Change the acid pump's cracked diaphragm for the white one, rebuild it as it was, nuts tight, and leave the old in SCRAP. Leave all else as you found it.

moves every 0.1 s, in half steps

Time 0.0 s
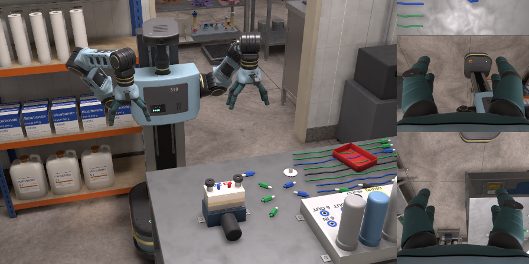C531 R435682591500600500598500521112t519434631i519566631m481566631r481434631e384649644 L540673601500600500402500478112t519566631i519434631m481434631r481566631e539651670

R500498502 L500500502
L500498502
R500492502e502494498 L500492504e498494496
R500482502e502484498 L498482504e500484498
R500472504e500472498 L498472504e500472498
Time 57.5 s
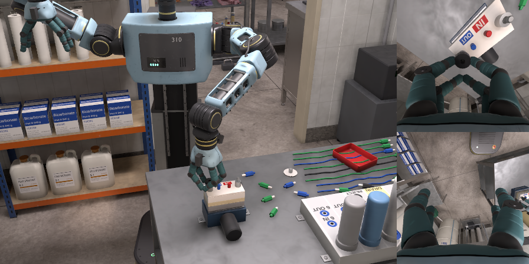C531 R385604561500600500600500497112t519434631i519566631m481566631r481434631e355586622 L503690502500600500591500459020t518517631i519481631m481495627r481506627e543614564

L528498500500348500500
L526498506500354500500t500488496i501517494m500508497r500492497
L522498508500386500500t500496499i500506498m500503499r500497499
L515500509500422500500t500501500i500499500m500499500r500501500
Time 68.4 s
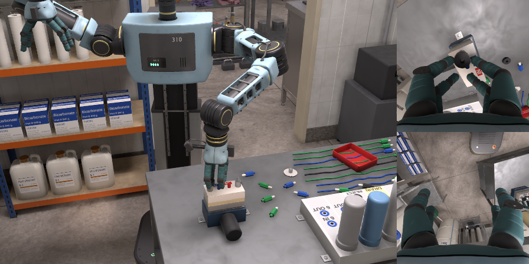C531 R385604561500600500600500497112t519434631i519566631m481566631r481434631e355586622 L510690505500600500520500598027t519521631i519478631m481486631r481515631e554620566

Lt500483494i500525490m500519490r500481490
L502498506500488500500r500484492
L501498512500446500500t500484494i500524490m500512494r500489494
L501498520498400500500m500511495
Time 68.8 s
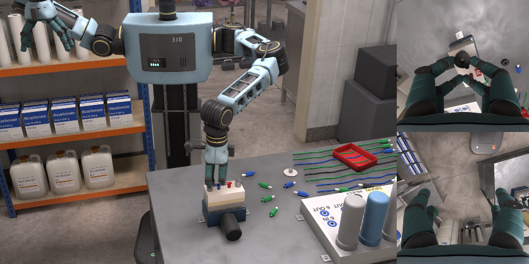C531 R385604561500600500600500497112t519434631i519566631m481566631r481434631e355586622 L510690506500600500510500599021t519518630i519480631m481495627r481506627e554620566

L496498524498366500500
L492498526500354500500
L488498523500350500500e498488500
L485498519500348500500e494486500
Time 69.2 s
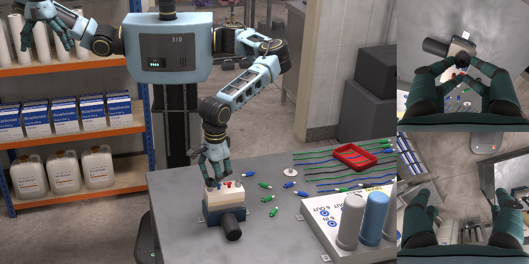C531 R385604561500600500600500497112t519434631i519566631m481566631r481434631e355586622 L508690509500600500435500576021t518518630i519481631m481495627r481506627e556618567

L481498515500348500500e488486497
L479498509500348502500e484490495
L480498505500348502500e480492493
L480498499500348500500e474490492
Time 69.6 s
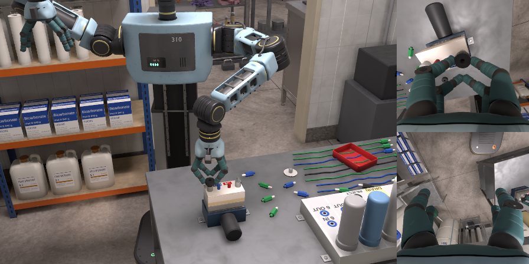C531 R385604561500600500600500497112t519434631i519566631m481566631r481434631e355586622 L504690511500600500400500497021t518518630i519481631m481495627r481506627e554616567

L480498495500348500500
L485498489500348500500
L487498485498348500500
L491498483498348500500
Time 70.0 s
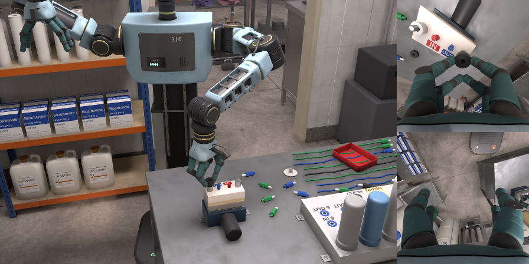C531 R385604561500600500600500497112t519434631i519566631m481566631r481434631e355586622 L501690509500600500440500420021t518518630i519481631m481495627r481506627e549615565

L497498482500348500500
L501498480500348500500
L507498480500348500500
L511498481500348500500e478498496
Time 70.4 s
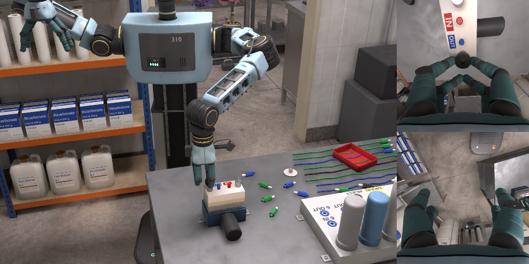C531 R385604561500600500600500497112t519434631i519566631m481566631r481434631e355586622 L500690505500600500524500403021t518519631i519481631m481495627r481506627e545615564

L517498483500348500500e480494497
L521498487500348500500
L525498492500348500500
L526498498500348500500
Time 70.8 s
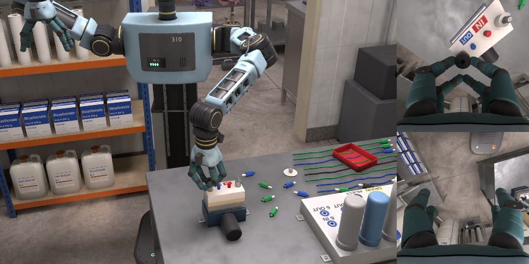C531 R385604561500600500600500497112t519434631i519566631m481566631r481434631e355586622 L503690502500600500591500458021t518518630i519481631m481495627r481506627e543613564

L528498502500348500500
L526498506500358500500t500489497i500517494m500508497r500492497
L521498510500388500500t500497499i500505499m500502499r500498499
L513498509500426500500t500502500i500499500m500499500r500501500
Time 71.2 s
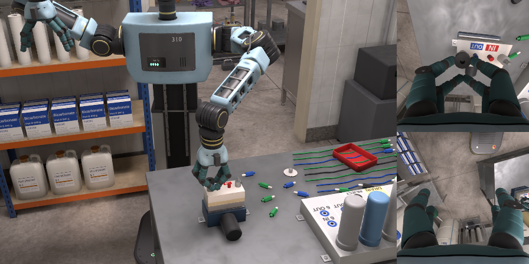C531 R385604561500600500600500497112t519434631i519566631m481566631r481434631e355586622 L507689502500600500593500538022t518518631i519480631m481495628r481507627e545611565

L508500507500462500500t500504500i500497500m500497500r500503500
L504500502500484500500t500506500i500496499m500493500r500506500
Lt500506500i500494499m500486502r500512502
Lt500503501i500496500m500486503r500513503
